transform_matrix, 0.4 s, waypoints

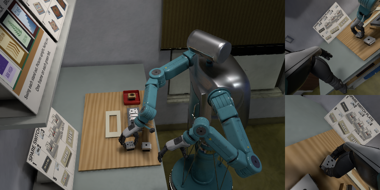R 537 181 866, 0 0 -100, 99 13 0, 40, tips 16 21 124, 21 74 125, 4 76 125. L 353 418 1011, 0 0 -100, -100 0 0, 96, tips 15 12 123, 21 -106 124, 4 -106 125. Base. Camera 594 1279 2048, -9 -79 -61, -99 11 1
right matrix: -0.135 0.991 -0.004 0.537 0.991 0.135 0.001 0.181 0.001 -0.004 -1.000 0.866; gripper: 0.040; thumb: 0.016 0.021 0.124; index: 0.021 0.074 0.125; middle: 0.004 0.076 0.125
left matrix: 0.000 -1.000 0.000 0.353 -1.000 0.000 0.000 0.418 0.000 0.000 -1.000 1.011; gripper: 0.096; thumb: 0.015 0.012 0.123; index: 0.021 -0.106 0.124; middle: 0.004 -0.106 0.125
base: 0.000 0.000 0.000

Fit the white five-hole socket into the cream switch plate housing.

right matrix: -0.135 0.991 -0.004 0.537 0.991 0.135 0.001 0.181 0.001 -0.004 -1.000 0.875; gripper: 0.025; thumb: 0.018 0.050 0.115; index: 0.020 0.052 0.120; middle: 0.005 0.062 0.121
